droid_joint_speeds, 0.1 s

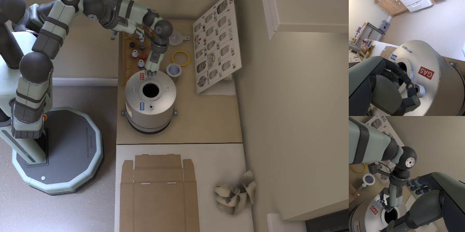R joints 162 -5 65 73 74 -42 -14, 447 32 1215, 0 0 -100, 100 0 0, 81, tips 13 -10 103, 18 89 104, 3 90 105, -11 90 102. L joints 121 3 33 54 -35 -77 -66, 532 -2 1009, -1 0 -100, 45 89 0, 4, tips 15 -26 91, 16 -48 92, 5 -37 54, -9 -36 48. Torso joints 655. Base. Camera 412 -730 2264, 14 38 -91, 99 -14 9

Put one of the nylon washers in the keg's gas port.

[-0.01, 0.00, 0.00, 0.00, 0.00, 0.00, 0.00, 0.00, 0.000, 0.000, 0.000, 0.000, 0.000, 0.000, 0.000, 0.000, 0.000, 0.000, 0.000, 0.000, -0.17, -0.09, 0.16, -0.25, 0.33, -0.32, -0.18, 1.00, 0.000, 0.000, 0.000, 0.000, 0.000, 0.000, 0.000, 0.000, 0.000, 0.000, 0.000, 0.000, 0.001, 0.000, 0.000, 0.00]
